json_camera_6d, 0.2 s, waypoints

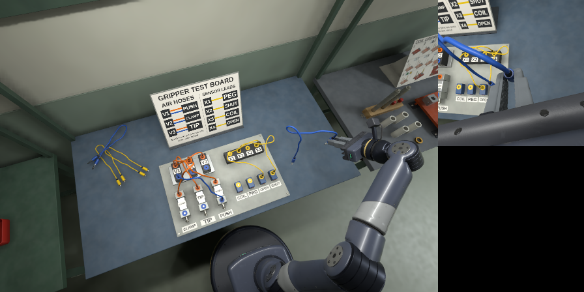R 419 -19 793, -40 -21 89, 82 -52 25, 12. Base. Camera 1086, 3 -39 -92
{"arm": {"position": [0.419, -0.019, 0.793], "rotation": [-0.405, -0.830, -0.382, 0.820, -0.515, 0.250], "gripper": 0.012}, "base": [0.000, 0.000, 0.000]}

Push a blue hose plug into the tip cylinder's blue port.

{"arm": {"position": [0.419, -0.019, 0.792], "rotation": [-0.404, -0.834, -0.376, 0.823, -0.511, 0.249], "gripper": 0.001}, "base": [0.000, -0.001, 0.000]}
